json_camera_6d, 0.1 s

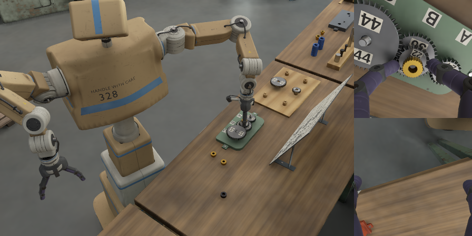R -402 242 1334, 6 72 69, 86 -39 32, 126, tips 0 -74 146, 0 74 147. L 312 11 1757, 6 72 69, 16 -69 70, 35, tips 0 26 146, 0 -25 147. Base. Camera 1308, -6 -72 -69
{"right": {"position": [-0.402, 0.242, 1.334], "rotation": [-0.502, -0.577, 0.644, 0.863, -0.388, 0.325], "gripper": 0.126, "thumb": [0.000, -0.074, 0.146], "index": [0.000, 0.074, 0.147]}, "left": {"position": [0.312, 0.011, 1.757], "rotation": [-0.986, -0.064, 0.155, 0.156, -0.695, 0.702], "gripper": 0.035, "thumb": [0.000, 0.026, 0.146], "index": [0.000, -0.025, 0.147]}, "base": [0.000, 0.000, 0.000]}

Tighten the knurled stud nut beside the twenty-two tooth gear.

{"right": {"position": [-0.402, 0.242, 1.334], "rotation": [-0.502, -0.576, 0.645, 0.863, -0.388, 0.325], "gripper": 0.126, "thumb": [0.000, -0.074, 0.146], "index": [0.000, 0.074, 0.147]}, "left": {"position": [0.313, 0.011, 1.757], "rotation": [-0.952, 0.252, -0.175, -0.300, -0.645, 0.703], "gripper": 0.035, "thumb": [0.000, 0.026, 0.146], "index": [0.000, -0.025, 0.147]}, "base": [0.000, 0.000, 0.000]}
